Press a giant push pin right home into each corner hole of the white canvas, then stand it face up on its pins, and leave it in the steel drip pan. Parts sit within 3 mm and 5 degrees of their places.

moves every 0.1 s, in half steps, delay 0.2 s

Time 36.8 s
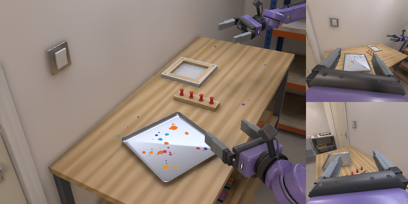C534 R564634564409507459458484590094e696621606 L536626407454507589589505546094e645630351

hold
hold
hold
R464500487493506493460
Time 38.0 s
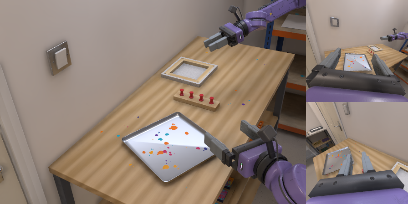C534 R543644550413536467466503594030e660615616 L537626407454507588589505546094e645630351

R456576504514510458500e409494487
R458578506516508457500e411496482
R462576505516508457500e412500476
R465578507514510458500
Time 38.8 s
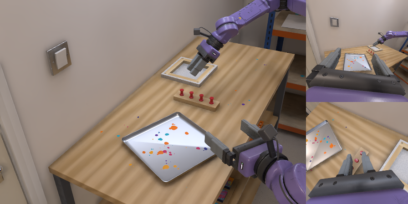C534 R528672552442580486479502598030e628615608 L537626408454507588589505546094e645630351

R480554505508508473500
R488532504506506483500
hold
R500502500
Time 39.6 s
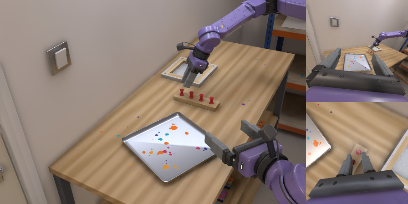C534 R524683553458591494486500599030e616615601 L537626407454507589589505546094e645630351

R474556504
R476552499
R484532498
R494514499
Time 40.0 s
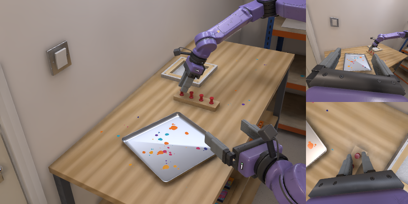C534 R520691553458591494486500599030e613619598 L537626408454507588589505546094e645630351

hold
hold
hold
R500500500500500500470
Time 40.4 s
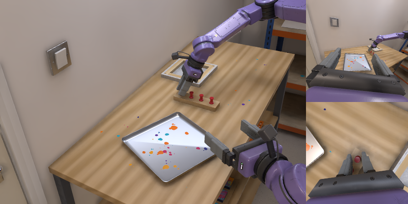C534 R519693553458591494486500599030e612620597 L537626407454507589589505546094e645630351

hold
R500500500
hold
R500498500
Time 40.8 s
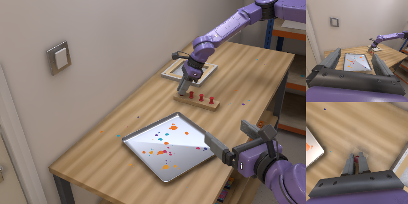C534 R519693553458591494486500599015e612620597 L537626407454507589589505546094e645630351

R500484500
R500464502
R502436516500502500500
R505422536500504500500
R510438573500512500500
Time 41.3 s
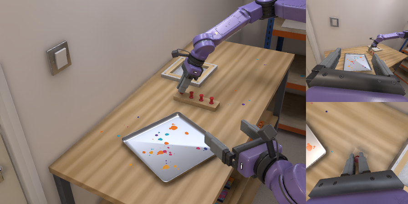C534 R519688554458591494486500599015e613617598 L537626407454507589589505546094e645630351

R517468607500520498500
R520494628500524498500
R519502635500526500500
R519504635500526500500e551508529
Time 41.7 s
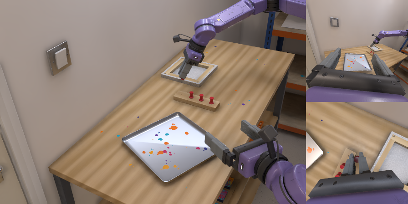C534 R522679570458591498496500600015e621614604 L537626407454507589589505546094e645630351

R519504635502526500500
R521504634502526500500
R521504632502526500500
R521504634500526500500
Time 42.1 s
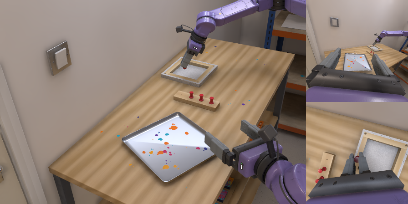C534 R526680595458591505513500599015e630615609 L537626407454507589589505546094e645630351

R519506635500526500500
R519514633500526500500
R518524625500524500500
R517532605502520500500
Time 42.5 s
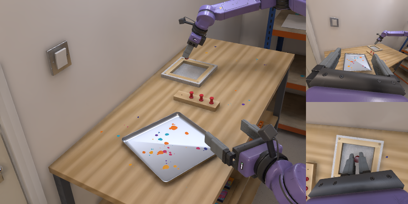C534 R530682619460591512528500596015e634615611 L537626408454507589589505546094e645630351

R513532579502516500500
R508522543
hold
hold
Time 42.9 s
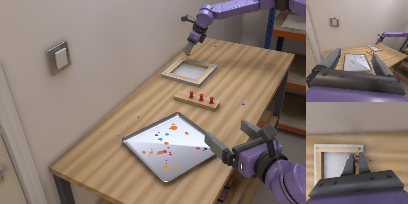C534 R533687635462591516539500592015e634617611 L537626408454507589589505546094e645630351

hold
hold
R485504506
R471508512
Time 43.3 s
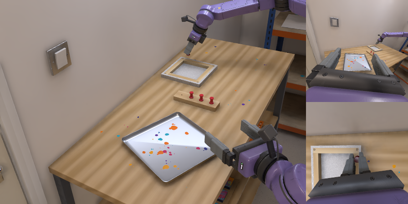C534 R533687635462591516539500592015e634617611 L537626407454507589589505546094e645630351

R462510516
R464512515
R475512512500500502500
R489512506
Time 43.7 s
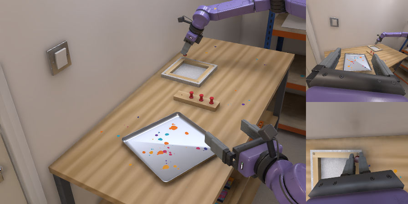C534 R527689638462591516539500592015e627618608 L537626407454507588589505546094e645630351

R498514502
R500514500
R500512500
hold
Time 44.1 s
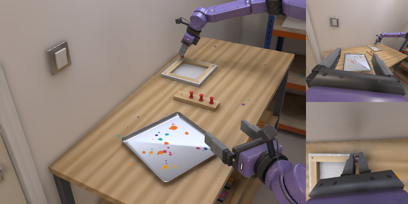C534 R526691638461591516539500592015e625620607 L537626408454507589589505546094e645630351

hold
hold
R500516500
R500526500
R500534500
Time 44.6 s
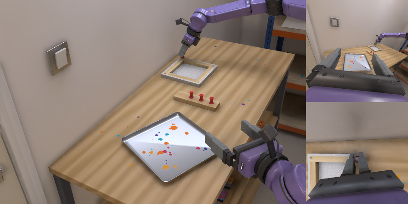C534 R526692638461591516539500592015e625620607 L537626407454507589589505546094e645630351

R500536500
R500536500
R500530500
hold
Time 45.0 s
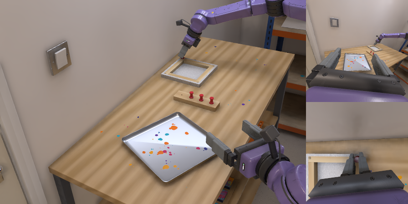C534 R526694638460590517539500592015e625621606 L537626407454506589589505546094e645630351

hold
R500516500
R500504500
R500500500
R500500500500500498514
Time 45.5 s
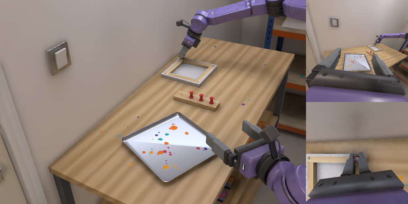C534 R526694638460590517539500592015e625621606 L537626407454506589589505546094e645630351

hold
hold
hold
R500494500
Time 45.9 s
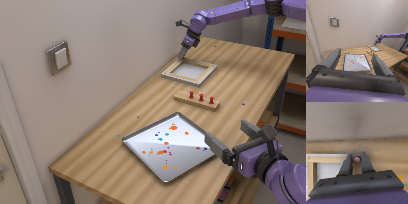C534 R526694638461590517539500592029e625621606 L537626407454507588589505546094e645630351

R500462500
R501430492
R504426455498492500500
R508446414500486500500e533480516
R511474381500478498500
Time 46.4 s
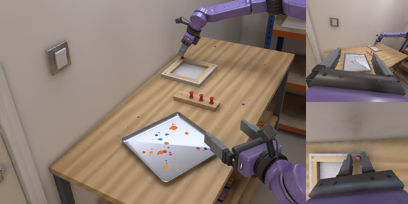C534 R526686638461590517539500592029e627617608 L537626408454507589589505546094e645630351

R512490371500476498500
R511500367498474500500
R511502365498474500500
R513502365500474500500
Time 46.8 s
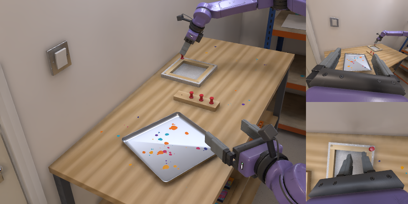C534 R527681617459591511526500596029e632615610 L537626408454507589589505546094e645629351

R513502363500474498500
R513500365500474500500
R511500365498474500500
R511502367498474500500e476504487
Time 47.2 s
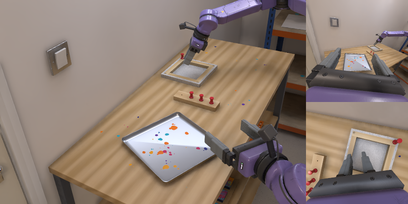C534 R529681592458591505510499599029e632614610 L537626407454507589589505546094e645629351

R513504365498474498500e465506483
R513510367500476498500e461506479
R512514371500476500500e454504474
R511520391500480500500e460508475
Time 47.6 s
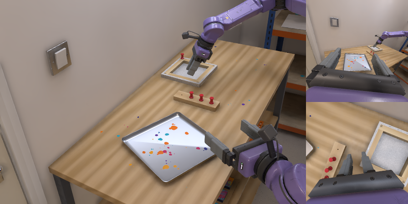C534 R531681568458591498494500600029e626614607 L537626408454507589589505546094e645630351

R509520418500484500500
R505512453
hold
R500500498498500500500
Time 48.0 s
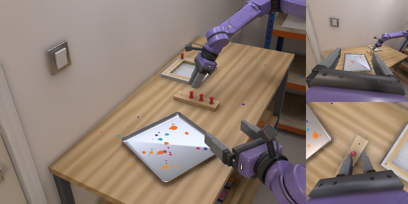C534 R533685549459591493482499598029e619616603 L537626407454507589589505546094e645630351

hold
hold
R492518499
R486534498
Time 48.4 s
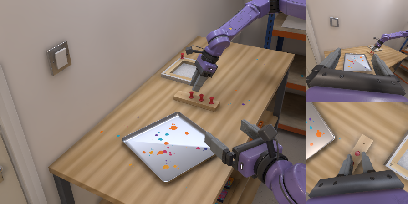C534 R533685548459591492482500598029e619616603 L537626408454507589589505546094e645630351

R481546497
R481542497
R488528498
hold
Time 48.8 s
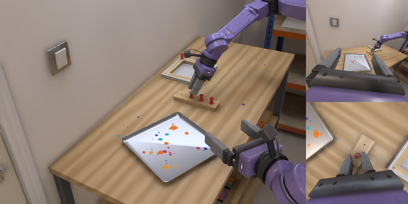C534 R530691548459591492482500598029e616618601 L537626407454507588589505546094e645630351

hold
hold
R500498500500500500470
hold
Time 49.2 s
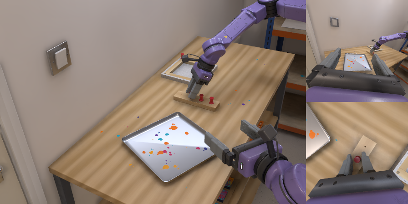C534 R529693548459591492482500598029e616619601 L537626407454507589589505546094e645630351

hold
hold
R500492500
R500476500
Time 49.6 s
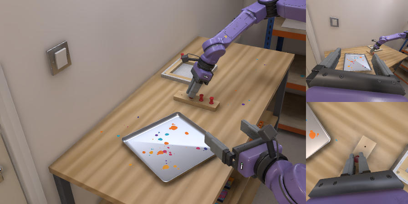C534 R529693548459591492482500598015e616619601 L537626407454507589589505546094e645630351

R503452506
R510428517500502500500
R524428541500508500500
R542452571500518500500
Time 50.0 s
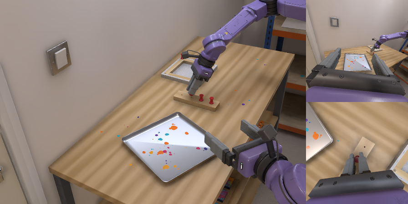C534 R529686548458591492482500598015e617616602 L537626407454507589589505546094e645630351

R556482595500526500500
R562498608500530500500
R562502610500530498500
R564504608500530498500
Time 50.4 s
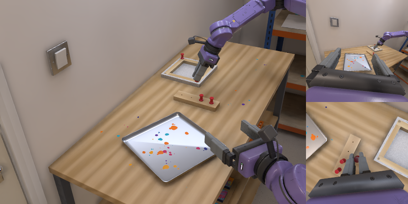C534 R538680563457590498496500600015e631613610 L537626407454507589589505546094e645630351

R564504608500530498500
R564506608502530500500
R564506610502530500500
R566506608502530500500
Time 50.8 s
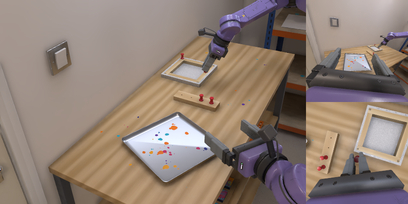C534 R550680583458591506515501599015e648614615 L537626407454507589589505546094e645630351

R564512606500528498500
R561522604500526498500
R553530591500524500500
R543532573500518500500
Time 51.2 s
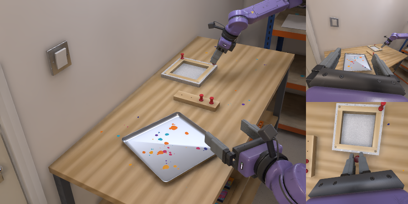C534 R562682602460591513532500595015e664615616 L537626407454507589589505546094e645630351

R529526546502512500500
R516514524
hold
R500500500500500500500
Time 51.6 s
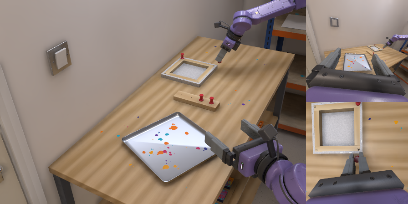C534 R569687612461591517540500592015e670616615 L537626408454507589589505546094e645630351

hold
hold
R487504506
R474508514
R462510518
